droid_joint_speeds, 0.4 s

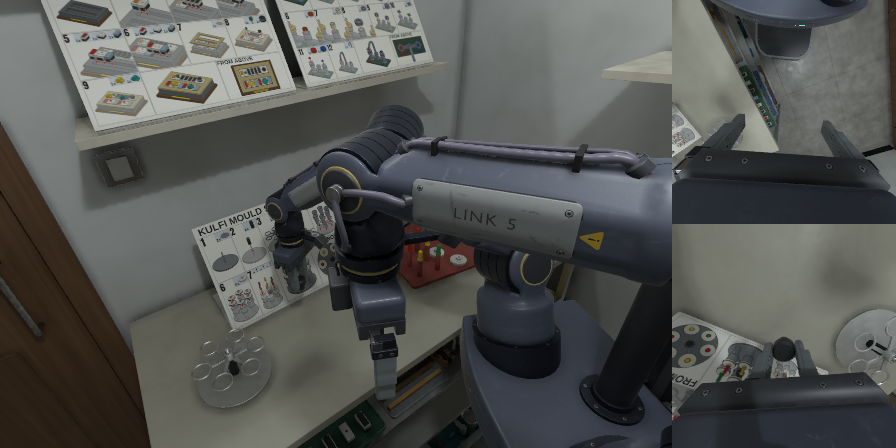R joints -12 43 -53 84 18 57 -6, 493 -407 141, 0 0 -100, 53 85 0, 30. L joints -41 20 0 86 -15 88 43, 377 24 376, 0 0 -100, 0 100 0, 110. Torso joints 587. Base. Camera 424 317 727, -5 -86 -51, -99 11 -9

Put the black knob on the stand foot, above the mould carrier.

[-0.05, 0.52, 0.16, -0.85, 0.10, 0.40, 0.48, 1.00, 0.00, 0.00, 0.00, 0.00, 0.00, 0.00, 0.00, 0.00, 0.000, 0.000, 0.000, 0.000]
